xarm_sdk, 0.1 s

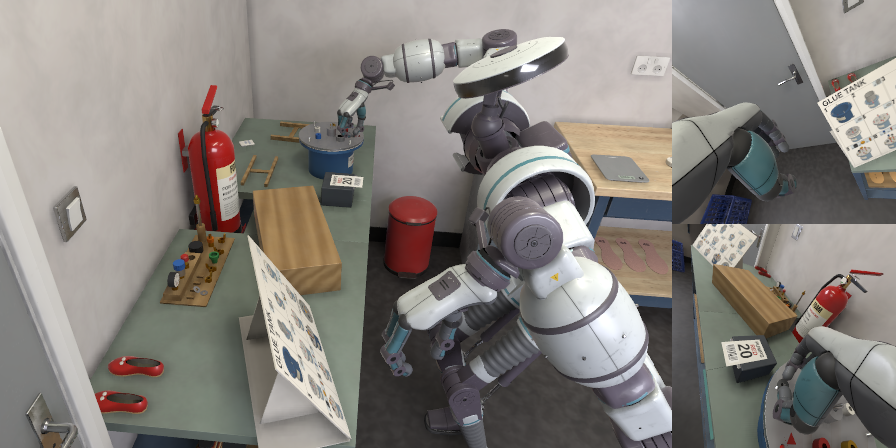R 398 -643 181, -1 7 -100, 82 57 3, 4, tips 24 39 134, 27 72 136, 9 55 84. L 417 593 383, 0 0 -100, -97 -26 0, 40, tips 21 -27 153, 30 -88 155, 6 -88 154. Base. Camera 605 1150 1006, -7 -83 -56, -100 7 3
right.set_servo_cartesian([397.9, -643.3, 181.0, 178.2, -3.8, 125.1])
right.set_gripper_position(29)
right.move_thumb(24.5, 39.0, 133.6)
right.move_index(26.8, 72.5, 135.6)
right.move_middle(8.9, 54.7, 84.5)
left.set_servo_cartesian([417.0, 593.1, 383.0, -179.9, 0.1, -75.2])
left.set_gripper_position(288)
left.move_thumb(21.1, -27.5, 153.2)
left.move_index(29.7, -88.3, 154.5)
left.move_middle(6.0, -88.1, 154.3)
base.move(0.0, 0.0, 0.0)

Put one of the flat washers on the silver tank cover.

right.set_servo_cartesian([404.9, -639.2, 175.6, 178.2, -3.8, 125.2])
right.set_gripper_position(0)
right.move_thumb(24.2, 43.2, 132.3)
right.move_index(27.1, 69.2, 133.8)
right.move_middle(8.9, 54.8, 83.9)
left.set_servo_cartesian([417.2, 593.0, 383.0, -179.9, 0.1, -75.2])
left.set_gripper_position(290)
left.move_thumb(21.0, -27.0, 153.2)
left.move_index(29.7, -88.4, 154.6)
base.move(0.0, -0.1, 0.0)
